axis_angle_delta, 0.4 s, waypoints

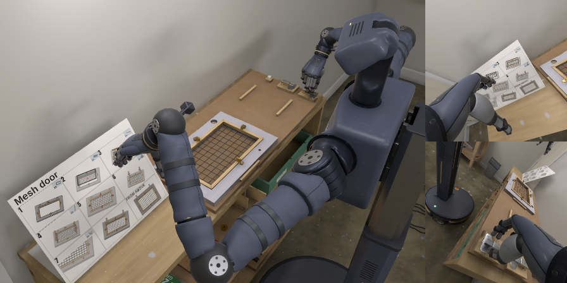R 338 -541 924, 0 0 -100, 11 99 0, 26, tips 15 26 124, 24 67 125, 6 67 125, -10 40 66, -21 39 60. L 481 373 1169, 0 0 -100, -100 0 0, 96, tips 15 12 123, 21 -106 124, 4 -106 125, -13 -107 122, -28 -104 102. Base. Camera -81 951 1954, 39 -64 -66, -85 -52 0

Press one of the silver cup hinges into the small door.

right position: 0.0 0.0 -1.4; rotation: -0.63 -0.26 0.73 0.6; gripper: 2.6; thumb: 0.0 0.0 0.0; little: -0.1 0.0 0.0
left position: 0.0 0.0 0.0
base: 0.0 0.0 0.0
